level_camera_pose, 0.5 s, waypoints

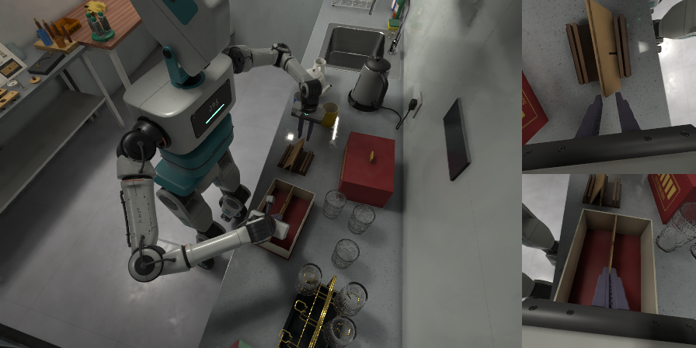R 53 942 473, 27 79 55, 90 0 -44, 2. L 183 933 872, 0 100 0, -90 0 43, 28. Base. Camera 1000, -1 81 58, 100 1 0
R513735368527579555590500456002 L546733468500600500410500543028 B500500500

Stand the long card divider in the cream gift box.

R513735368527579555590500456000 L541733470500600500410500543010
